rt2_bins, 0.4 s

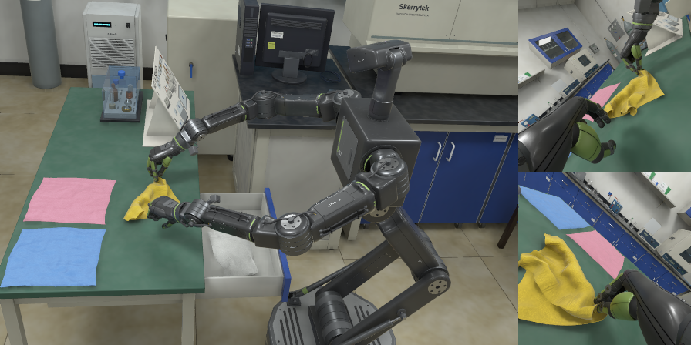R 690 -223 843, 17 2 -99, 98 12 17, 0, tips 14 42 126, 27 48 125, 5 51 126, -10 43 56, -22 42 51. L 672 36 853, 29 -30 -91, -63 66 -42, 30, tips 15 -25 124, 24 -69 126, 7 -69 125, -10 -40 66, -21 -39 59. Base. Camera 626 1368 1918, -16 -82 -55, -99 13 9

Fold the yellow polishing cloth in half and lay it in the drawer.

0 123 125 131 127 130 128 255 126 104 138 132 143 133 129 144 133 128 128 131 128 126 130 126 132 130 130 133 138 174 128 128 128 128 128 128 128 128 128 128 128 128 128 128 128 128 128 128
